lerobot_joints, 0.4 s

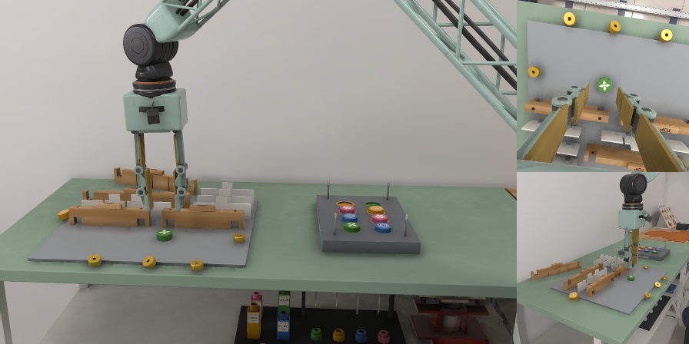R joints -13 41 87 -1 54 66, 860 180 104, -2 -2 -100, 80 60 -3, 54. Torso joints 22. Base. Camera -81 958 530, 62 -73 -29, -76 -65 0
{"j1.pos": -12.5, "j2.pos": 40.6, "j3.pos": 87.0, "j4.pos": -1.0, "j5.pos": 53.8, "j6.pos": 66.1, "grip.pos": 31, "t1.pos": 21.7, "forward.pos": 0.0, "left.pos": 0.0, "turn_left.pos": 0.0}

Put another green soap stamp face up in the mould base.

{"j1.pos": -12.4, "j2.pos": 41.8, "j3.pos": 88.7, "j4.pos": -0.4, "j5.pos": 49.8, "j6.pos": 65.6, "grip.pos": 31, "t1.pos": 21.8, "forward.pos": 0.0, "left.pos": 0.0, "turn_left.pos": 0.0}
